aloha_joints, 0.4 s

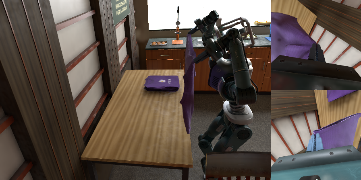R joints 145 68 -63 118 -75 115 -37, 286 -304 1408, 80 -1 -60, -60 -1 -80, 4. L joints 159 70 -80 119 107 -109 157, 287 305 1406, 80 0 -60, 58 27 77, 4. Torso joints 425. Base. Camera 406 1409 1811, 18 -87 -46, -98 -16 -7
[2.774, 1.229, -1.389, 2.069, 1.876, -1.904, 2.742, 0.03, 2.531, 1.186, -1.098, 2.067, -1.311, 2.004, -0.644, 0.03, 0.425, 0.000, 0.000, 0.000]

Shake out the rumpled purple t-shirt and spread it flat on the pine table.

[2.806, 1.284, -1.366, 2.155, 1.977, -1.956, 2.799, 0.00, 2.639, 1.257, -1.173, 2.145, -1.182, 2.018, -0.595, 0.03, 0.426, 0.000, 0.000, 0.000]
